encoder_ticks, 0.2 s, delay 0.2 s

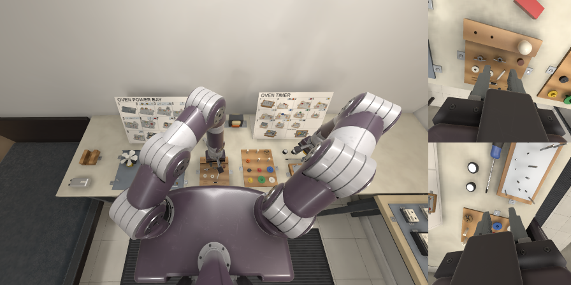R joints 43 31 43 82 2 23 19, 366 -454 155, 1 -1 -100, -89 -46 -1, 35. L joints -35 56 13 108 -10 3 49, 354 -10 90, 0 0 -100, 6 -100 0, 35. Torso joints 907. Base. Camera 33 -3 907, 48 0 -87, -1 -100 0
2532,2406,2534,2976,2066,2309,2263,35,1644,2682,2197,3278,1938,2078,2603,35,907,0,0,2048

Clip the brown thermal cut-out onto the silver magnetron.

2455,2206,2606,3187,2076,2233,2067,35,1580,2752,2162,3179,2023,2136,2538,35,907,0,0,2048
